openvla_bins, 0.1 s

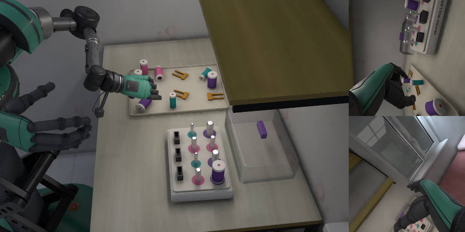R -194 -20 644, 72 -38 57, 67 58 -46, 96, tips 15 -12 123, 21 106 124, 4 106 125, -13 107 122, -28 104 102. L -84 -67 1235, 31 10 94, -94 -12 32, 33, tips 15 -14 124, 16 -80 126, 6 -44 74, -10 -40 66, -22 -39 59. Base. Camera 946, -3 -70 -71

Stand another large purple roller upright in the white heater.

128 128 128 128 128 128 255 128 128 128 128 128 128 128 128 128 128 128 128 128 128 128 118 126 140 140 130 136 88 128 128 128 128 128 128 128 128 128 128 128 128 128 128 128 128 128 128
